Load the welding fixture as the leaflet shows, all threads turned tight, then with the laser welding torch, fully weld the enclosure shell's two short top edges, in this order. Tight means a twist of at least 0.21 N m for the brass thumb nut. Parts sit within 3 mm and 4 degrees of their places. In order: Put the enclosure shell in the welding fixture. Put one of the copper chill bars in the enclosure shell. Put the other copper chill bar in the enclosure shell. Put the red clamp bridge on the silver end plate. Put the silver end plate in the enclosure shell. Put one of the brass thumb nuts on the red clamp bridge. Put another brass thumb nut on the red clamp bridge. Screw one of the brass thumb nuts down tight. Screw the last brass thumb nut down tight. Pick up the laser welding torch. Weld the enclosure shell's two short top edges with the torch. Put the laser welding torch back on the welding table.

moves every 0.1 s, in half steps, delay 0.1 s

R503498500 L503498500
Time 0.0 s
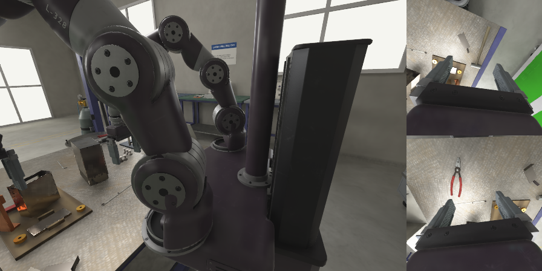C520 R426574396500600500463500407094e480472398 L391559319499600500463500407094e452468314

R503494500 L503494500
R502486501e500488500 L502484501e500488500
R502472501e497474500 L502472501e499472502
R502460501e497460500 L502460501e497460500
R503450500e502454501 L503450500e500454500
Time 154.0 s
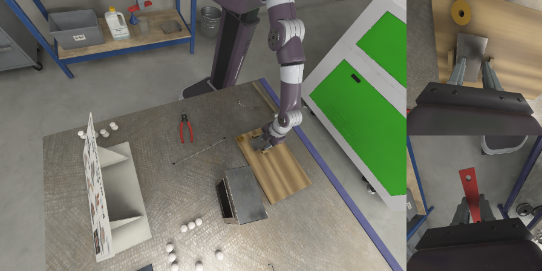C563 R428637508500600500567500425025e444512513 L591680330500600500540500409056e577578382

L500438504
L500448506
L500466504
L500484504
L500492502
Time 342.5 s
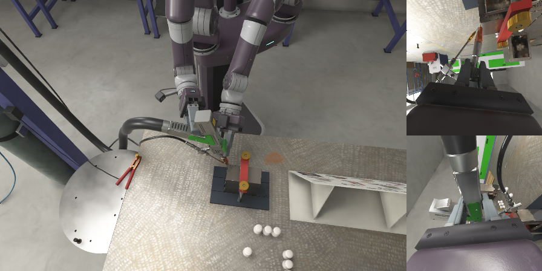C559 R489655345515511402472596507038e484582418 L507682342479554418589475461021e545606437

hold
hold
hold
hold
R506500504 L501498502
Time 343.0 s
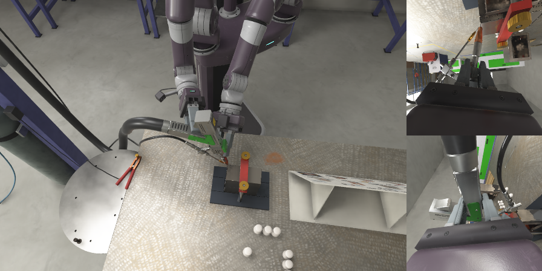C559 R489655345515511402472596507038e484582418 L507683342479554418589475461021e545606437

R505504502 L500504500
R505506502 L500506500
R505504502 L499504503
L499500503
R505498502 L499498503
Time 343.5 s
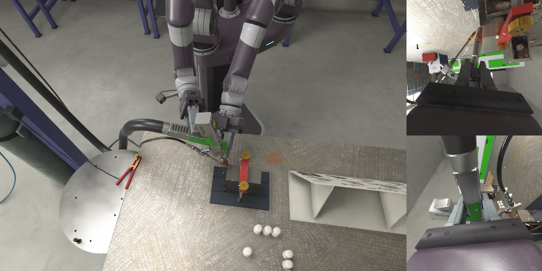C559 R489657344515511402472596507038e484584416 L507684342479554418589475461021e545608436

R504498500 L500498500
R505498497 L498498496
R505498496 L500498496
R505498496 L500498496
R505498497 L498498496
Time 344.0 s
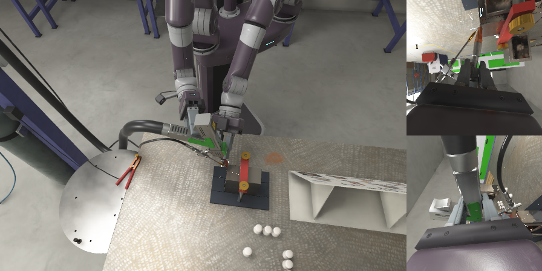C559 R488657343515511402473596507038e484584416 L507684341480554418589475461021e545608435

R505498497 L500498496
R505498496 L499498494
R505498496 L499498494
R505498496 L499498494
R505498497 L500498496
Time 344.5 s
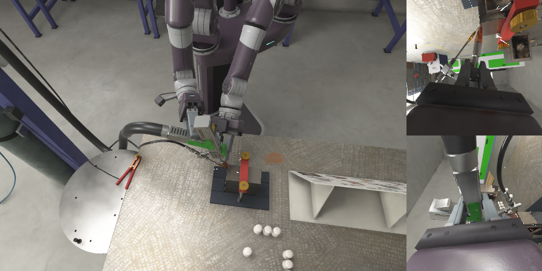C559 R488657342515511402473596507038e484584415 L507684339480554418589475461021e545609435

R505498497 L500498496
R505498497 L500498496
R505498496 L499498494
R505498496 L499498494498502501500
R505498497 L500498496
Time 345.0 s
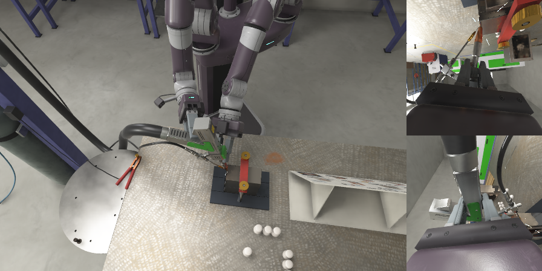C559 R488657340515511402473596507038e484584414 L506684338480554418589474461021e545611434

R505496497 L500498496
R505496496 L499498494
R505498496 L499498494
R505498497
R505498497 L499498498
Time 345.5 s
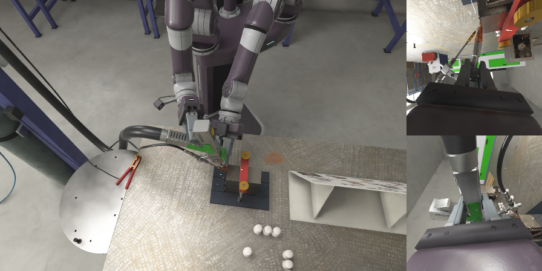C559 R488657338515511402473596507038e484584414 L506684336479553418589475461021e545612433

R505498497 L500498496
R505498496 L499498494
R505498496 L499498494
R505498496 L498498496
R505496497 L498498496
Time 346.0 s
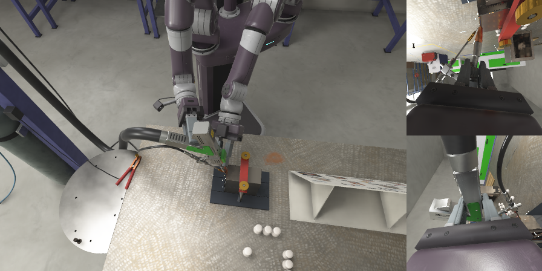C559 R488657337515511402473596507038e484585413 L506684335479553418589474461021e545613432

R505496497 L497498495
R505498496 L499498494
R505498497 L500498496
R505498497
R505498497 L500498496
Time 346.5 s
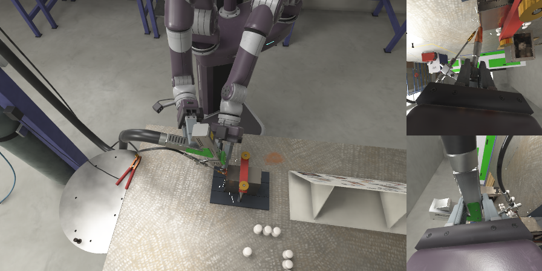C559 R487657335515511402473596507038e484585413 L506684333479553418589475461021e545614432

R505498497 L500498496
R505498497 L500498496
R505498497 L498498496
R505498497 L498498496
R505498497 L498498496
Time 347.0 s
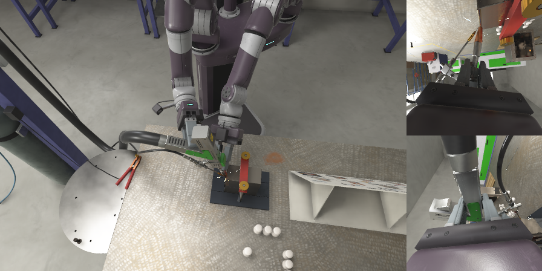C559 R487657334514511402473596507038e484585412 L506684331479553418589475461021e545615431

R505498497 L500498496
R505498497 L500498496
R505498497 L499498498
R505498497 L499498498
R506496499 L499496498
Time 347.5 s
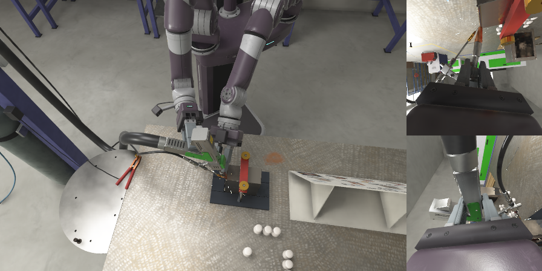C559 R487657332515511402473596507038e484586412 L505684330480554418589474461021e545616430

R506484499 L499486498
R505474502 L500476500
R506476504 L500474504
hold
R505494506
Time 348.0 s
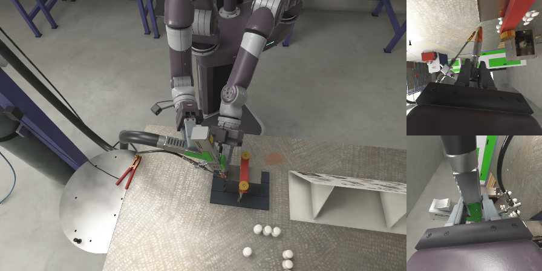C559 R487654332515511402473596507038e484583414 L505682329479553418589475461021e545615430

hold
hold
hold
L501494506
R507494505
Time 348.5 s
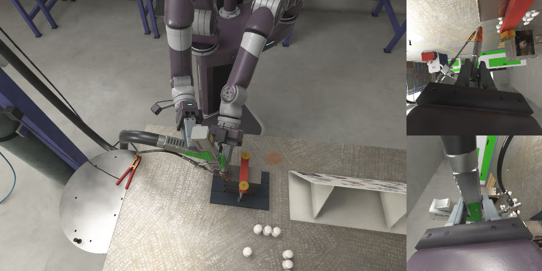C559 R487654332514511402473596507038e484583414 L505682329479553418588475461021e545615430

R508490507 L503490510
R511484513 L505484515
R519472520498496505500 L511474522499498503500
R531462523498496510500 L521466525501498506500
R553458521501496515500 L537464526501500511500
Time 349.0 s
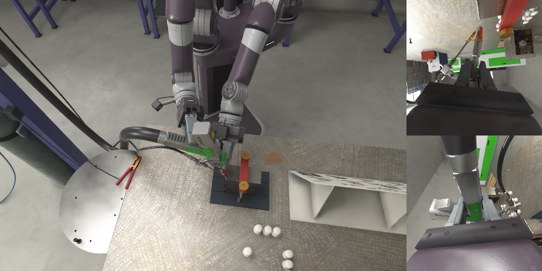C559 R488651334514511402471596507038e485581416 L506679331479552418589476461021e545612431

R570460517501494520500 L552470524503500514500
R584466508501494524500 L562480514503500521500
R591472500502494526500 L567488505504500522500
R600478496502496528500 L574492497504500522500
R605478491501496530500 L577494494505498524500
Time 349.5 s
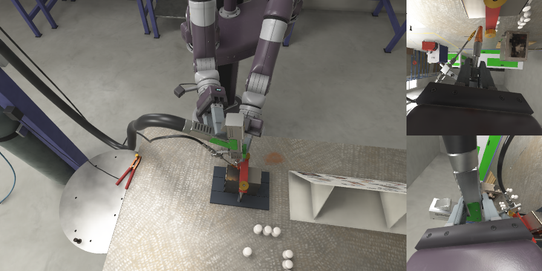C559 R507644335512516402456589509038e496574425 L520674334470550419592492461021e556607436

R610482493502496532500 L578498495505500529500
R612482497502494532500 L577500498505500529500
R608490503501494530500 L574506506505500529500
R598500510500494527500 L569514513505500524500
R579510515500496522500 L556522519503502521500
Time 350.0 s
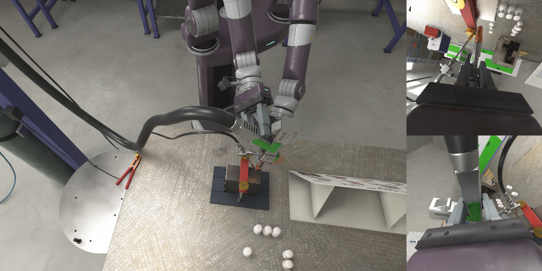C559 R536643334507523403434574513038e512573426 L541675333458543420591517462021e572604432

R558518518499496516500 L539528521503502514500
R536518518499496512500 L523526520502502508500
R519512515 L510520515502502504500
R510504511 L503512512
hold
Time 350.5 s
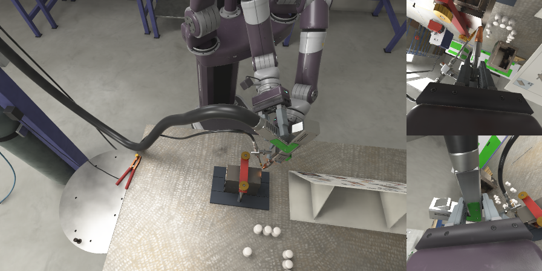C559 R545648337506524403429569513038e519577424 L547681336455541421589524462021e576607430

hold
hold
R502490504
hold
hold
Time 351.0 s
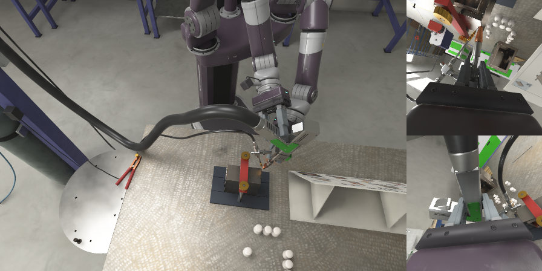C559 R545648337506524403429569513038e519577424 L547681336455541421589524462021e576607430

hold
hold
hold
hold
hold
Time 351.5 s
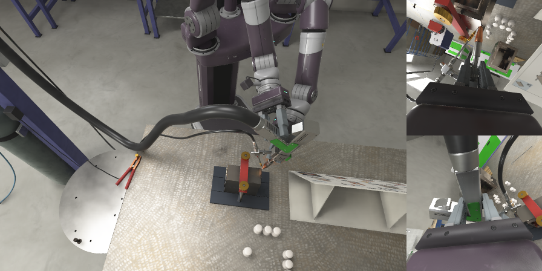C559 R545648337506524403429569513038e519577424 L547681336455541421589524462021e576607430

R499496503 L497504504
R496504502 L493510504
R496506502 L493512504
R499502503 L496508502
L499504503
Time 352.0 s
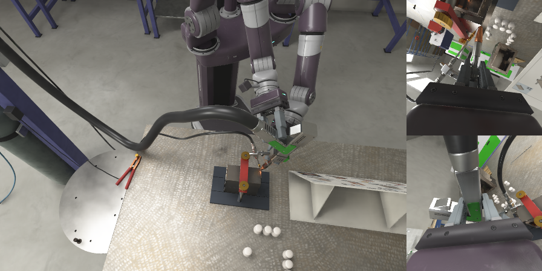C559 R544650336506524403428569513038e519578423 L546684336455541421589525462021e576609430

R501494502 L501502502
R501494497 L500502500
R500494496 L498500496
R500494496 L500500496
R501494497 L500500496
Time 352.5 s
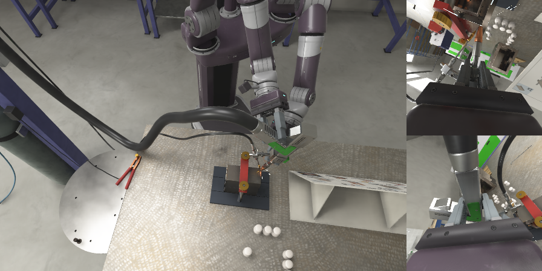C559 R544650335506524403429569513038e519578422 L546684335455541421589524461021e576610429

R501494497 L498500496
R501494497 L498500496
R500494496 L497500495
R500494496 L497500495
R500494496 L497500495
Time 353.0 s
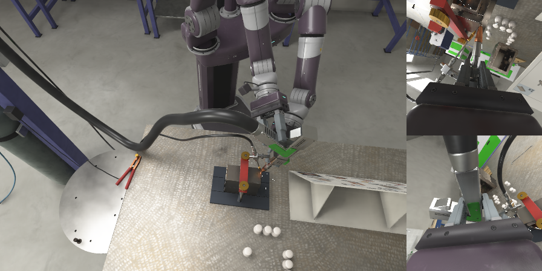C559 R544650334506524403429569513038e519578421 L546684334454541421589525461021e576610429

R501494497 L498500496
R501494497 L498500496
R498494496 L498500496
R498494496 L497500495
R500494496 L497500495
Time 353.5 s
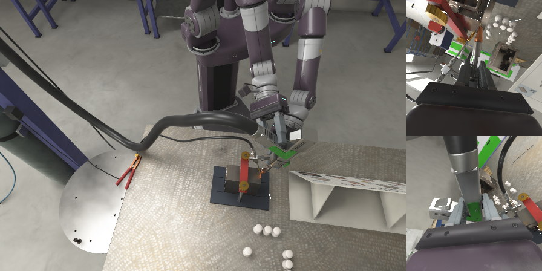C559 R543650332506524403429569513038e518579420 L546684332454541421589524461021e575611428

R501494497 L498500496
R501494497 L498500496
R501494497 L497500495
R501494497 L497500495
R501494497 L498500496
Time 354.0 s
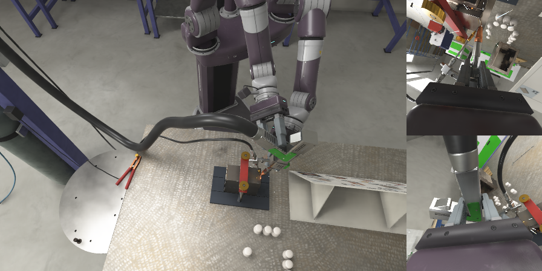C559 R543650331506524403429569513038e518579420 L545684331454541421589524461021e575612427

R501494497 L498500496
R500494496 L499500494
R500494496 L499500494
R501494497 L497500495
R499494498 L498500496
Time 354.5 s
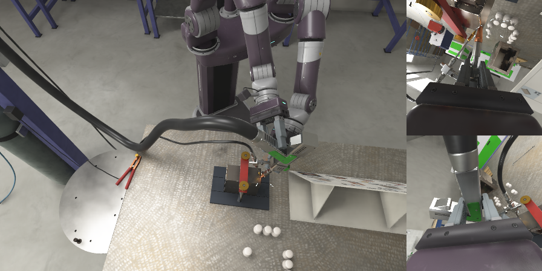C559 R543650329506524403429569513038e518580419 L545684329454541421589524461021e575613427

R499494498 L498500496
R501494497 L498500496
R501494497 L498500496
R501494497 L499500494
R501494497 L499500494
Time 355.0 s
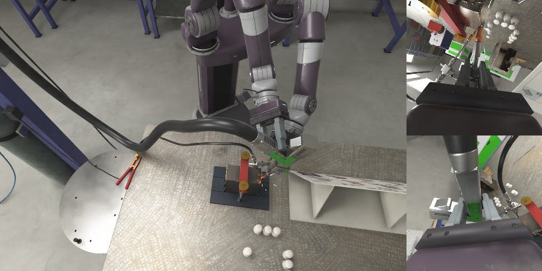C559 R543650328506524403429569513038e518580418 L545684328454542421589524461021e575614426

R501494497 L498500496
R501494497 L498500496
R501494497 L498500496
R500494496 L497500495
R500494496 L497500495
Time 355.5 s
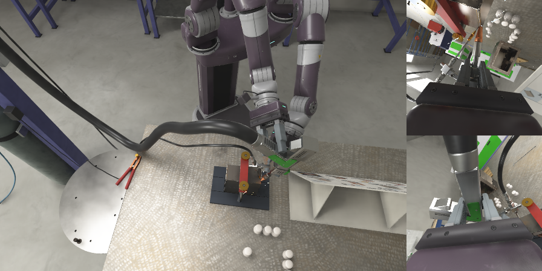C559 R542651326506524403429569513038e518580417 L545684326454542421589524461021e575615425

R500494496 L497500495
R501494497 L498500496
R501494497 L498500496
R501494497 L498500496
R501494497 L498500496
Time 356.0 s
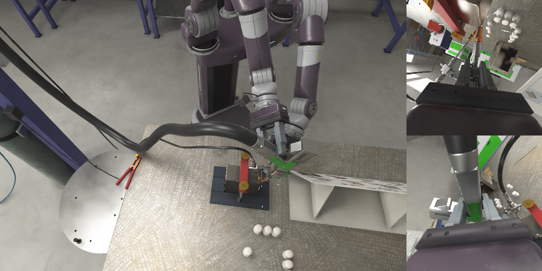C559 R542651324506524403429569513038e518581416 L545684324454542421589524461021e575617425

R500492500 L498498496
R501480502 L499488498
R501470502 L500478500
R502472504 L500478504
hold
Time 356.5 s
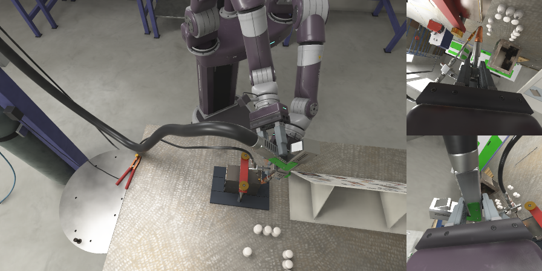C559 R542648323506524403429569513038e517580417 L544681323454541421589524461021e575616425

R503490505
hold
hold
hold
hold
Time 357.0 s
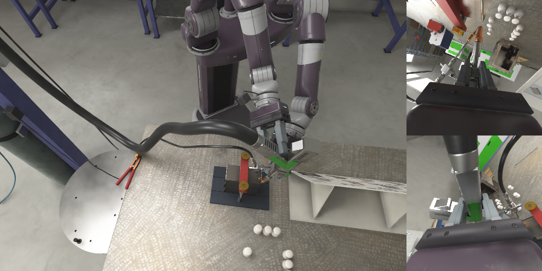C559 R542648324506524403429569513038e517579418 L544681324454541421589524461021e575615425

R503496505 L501502506
R503500505 L501508506
R502504504 L500510504
R502502504 L500508504
R500500504 L500508504
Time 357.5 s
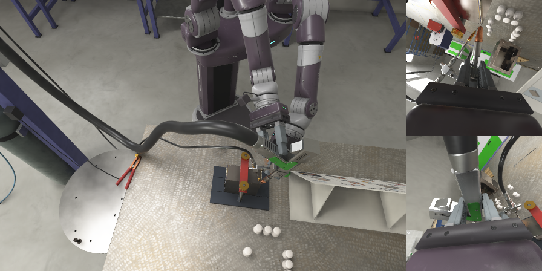C559 R542650324506524403429569513038e518580417 L544683324454541421589525461021e575616425

R500500504 L500506504
R501498502 L502504504
L501500502
R501490502 L501496502
R501486502 L501492502
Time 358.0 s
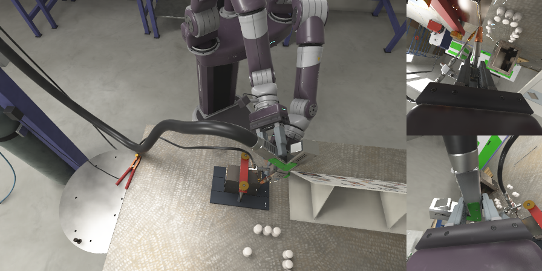C559 R542650324506524403429569513038e518581416 L544684324454541421589524461021e575617424

R501478502 L501484502
R502474504 L500480504
R501478506 L501484506
hold
hold
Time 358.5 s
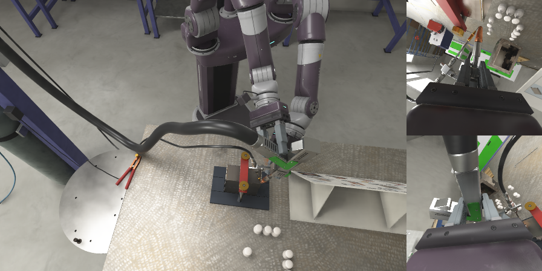C559 R542647324506524403429569513038e517579418 L544681324454541421589524461021e575615425

hold
L500498504500500500525
hold
hold
L502496504
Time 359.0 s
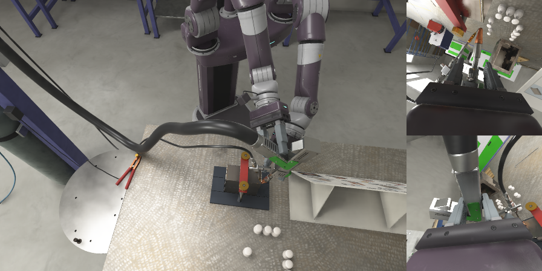C559 R542647324506524403429570512038e517579418 L544681324454542421589524461046e575615425

L504494507
L506492513
L511486523
L519480535
R503490505 L527472547
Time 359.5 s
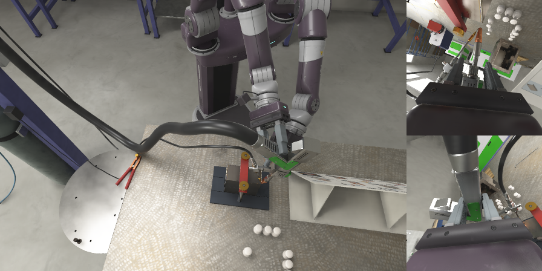C559 R542647324506524403429569512038e517579417 L546679327455542421589524461046e576610427

R504484507498498505500 L534466557
R504474513 L541458562
R502464519496496506500 L548454561
R496458524495496504500 L547456555
R482458527496500500500 L543460548
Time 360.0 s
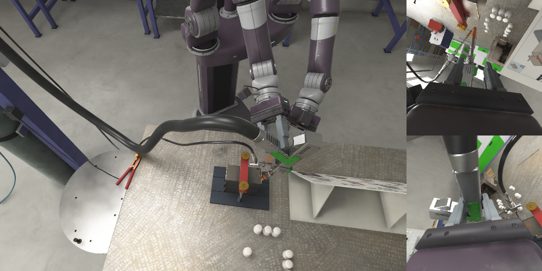C559 R542642327508523403429569510038e515576422 L557669341455541421589524462046e582596436

R461466530496504493500 L534468537
R438476532496508487500 L521478525
R418486533494512483500 L511486514
R408494534495514480500
R405498533496514478500
